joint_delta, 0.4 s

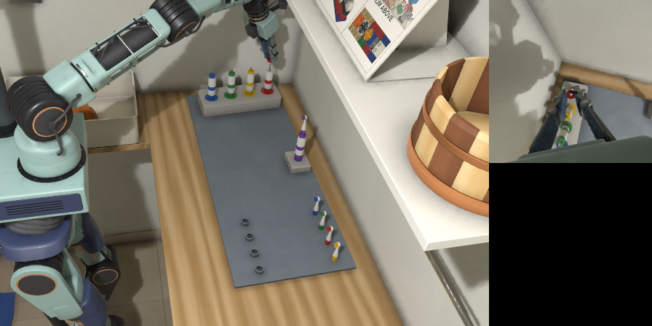R joints -25 69 34 42 -41 53 22, 677 467 195, 35 20 -92, 50 -87 0, 19. Torso joints 435. Base. Camera 204 -951 1132, 20 69 -69, 97 -22 6

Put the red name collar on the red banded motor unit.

R496511496495497488499495 B500500500
